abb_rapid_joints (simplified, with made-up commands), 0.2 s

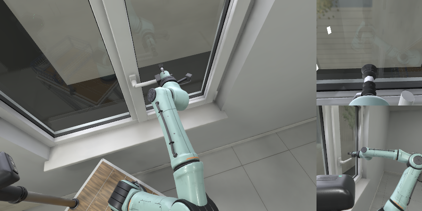R joints -93 -42 -58 117 1 1 -138, 766 24 1464, 71 71 -3, 14 -18 -97, 40. Camera 282 -258 1987, 47 30 -83, 48 -88 -5
MoveAbsJ [-93.5,-41.5,-57.5,116.6,0.7,1.0,-138.0], v10, fine, tool0;
g_MoveTo 40.0;

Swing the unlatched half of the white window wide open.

MoveAbsJ [-91.1,-38.0,-53.1,114.5,2.4,2.1,-134.6], v300, fine, tool0;
